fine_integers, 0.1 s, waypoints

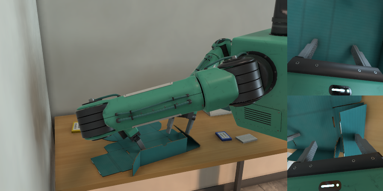R 422 10 63, 11 28 -96, -31 -90 -29, 101. L 534 156 18, -16 -43 -89, -94 35 0, 90. Base. Camera -217 959 649, 63 -70 -34, -75 -66 0
42184,958,6304,-28069,4770,-845,10076,53396,15567,1774,15483,-22390,3795,8977,0,0,0

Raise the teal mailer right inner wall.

42996,3011,3804,-28347,4807,-753,10019,53027,15481,165,15371,-22433,3752,9000,-3,-6,2
